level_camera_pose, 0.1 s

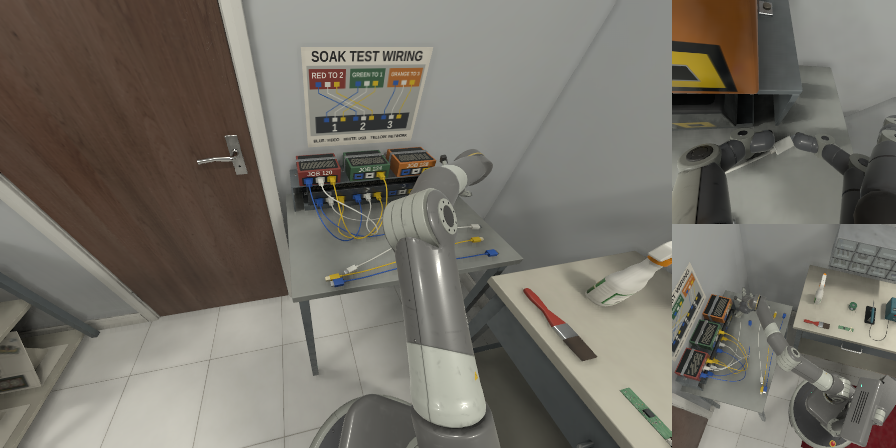R 419 522 772, 8 76 65, 99 -16 7, 22, tips 0 -24 158, 30 125 157, 0 21 160, -30 125 157. Base. Head 17 41. Camera 559, 1 67 74, 100 -1 0
R605630443508576565599484507022t500500500i500500500m500500500r500500500 B500500500 E500500

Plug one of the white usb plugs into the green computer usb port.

R605633443508576565599484507025t500498500i500499501m500502500
